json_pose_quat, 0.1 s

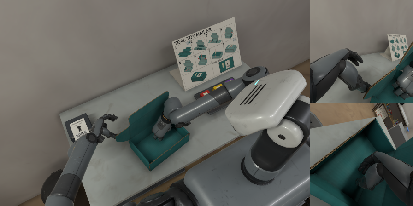R 513 -24 26, 27 -25 -93, -16 94 -30, 22, tips 16 27 123, 25 66 124, 6 66 125, -13 40 67. L 583 186 170, 0 -71 -70, -97 18 -18, 72, tips 17 -2 124, 27 -90 125, 6 -91 125, -13 -41 66. Base. Camera -31 251 1074, 56 -25 -79, -48 -87 -7
{"right": {"position": [0.513, -0.024, 0.026], "rotation": [0.122, -0.101, 0.977, -0.140], "gripper": 0.022, "thumb": [0.016, 0.027, 0.123], "index": [0.025, 0.066, 0.124], "middle": [0.006, 0.066, 0.125], "ring": [-0.013, 0.040, 0.067]}, "left": {"position": [0.583, 0.186, 0.170], "rotation": [0.237, 0.563, -0.730, 0.306], "gripper": 0.072, "thumb": [0.017, -0.002, 0.124], "index": [0.027, -0.090, 0.125], "middle": [0.006, -0.091, 0.125], "ring": [-0.013, -0.041, 0.066]}, "base": [0.000, 0.000, 0.000]}

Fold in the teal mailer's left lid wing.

{"right": {"position": [0.511, -0.030, 0.011], "rotation": [0.118, -0.102, 0.976, -0.149], "gripper": 0.034, "index": [0.027, 0.090, 0.126], "ring": [-0.013, 0.039, 0.067]}, "left": {"position": [0.566, 0.186, 0.165], "rotation": [0.239, 0.562, -0.730, 0.306], "gripper": 0.065, "thumb": [0.017, -0.005, 0.124], "index": [0.027, -0.085, 0.125], "middle": [0.006, -0.086, 0.125]}}
